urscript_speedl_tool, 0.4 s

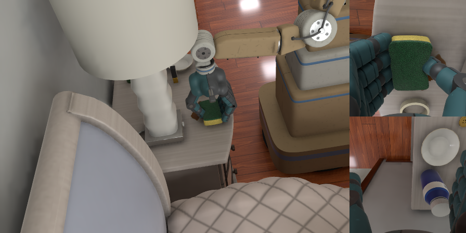R -173 769 1275, 0 100 0, 6 0 -100, 156, tips 0 -96 181, 43 93 184, 14 93 184, -14 93 184, -43 93 184. L -38 917 889, 0 100 -1, -99 0 -11, 46, tips 0 37 180, 43 -35 183, 14 -35 183, -14 -35 183, -43 -35 183. Camera 947, -13 72 69, 98 18 0

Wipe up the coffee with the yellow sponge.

speedl(in_tool([0.000, 0.000, 0.000, 0.00, 0.00, 0.00]), a=5) # right
rq_move(0) # right
set_thumb([0.000, 0.000, 0.000]) # right
set_index([0.000, 0.000, 0.000]) # right
set_middle([0.000, 0.000, 0.000]) # right
set_ring([0.000, 0.000, 0.000]) # right
set_little([0.000, 0.000, 0.000]) # right
speedl(in_tool([-0.095, 0.008, 0.001, 0.00, 0.00, -0.29]), a=5) # left
rq_move(204) # left
set_thumb([0.000, 0.004, 0.001]) # left
set_index([0.000, -0.003, 0.002]) # left
set_middle([0.000, -0.003, 0.002]) # left
set_ring([0.000, -0.003, 0.002]) # left
set_little([0.000, -0.003, 0.002]) # left
